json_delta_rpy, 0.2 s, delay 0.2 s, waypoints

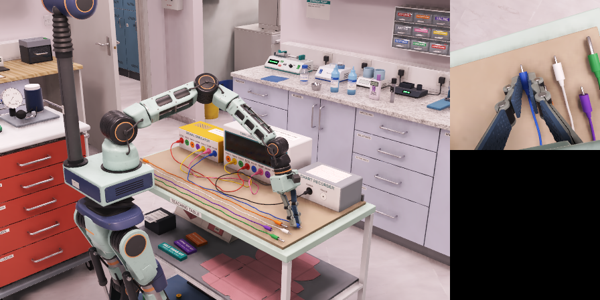R 456 -473 40, 1 -34 -94, -100 0 -1, 12. Base. Camera -983 -1633 1036, 64 68 -36, 73 -69 0

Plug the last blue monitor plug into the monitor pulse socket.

{"arm": {"position": {"x": 17.3, "y": 52.0, "z": 65.8}, "rotation": {"roll": 0.0, "pitch": -0.2, "yaw": 10.0}, "grip": 0.00}, "base": {"forward": -0.1, "left": 0.1, "turn_left": 0.0}}
